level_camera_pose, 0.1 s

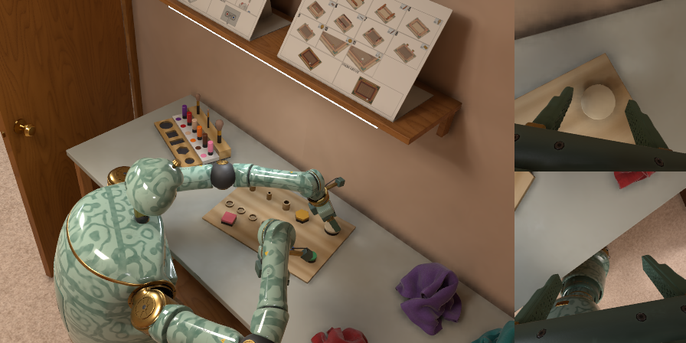R 100 1215 906, 0 100 0, 33 0 -94, 110. L 328 1351 1298, 49 87 10, 20 0 -98, 72. Base. Camera 1413, 3 66 75, 100 -5 0
R525804476500600500533500406110 L582838575549587510520500402072 B500500500

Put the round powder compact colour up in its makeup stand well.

R525804477
